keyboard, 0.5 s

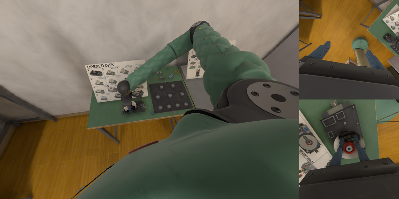R -144 711 394, 0 100 0, 2 0 -100, 44. L -677 129 86, 0 100 0, 85 0 52, 110. Base. Head -32 58. Camera 770, 1 85 53, 100 -1 0

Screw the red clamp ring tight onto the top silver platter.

R> d1 x18
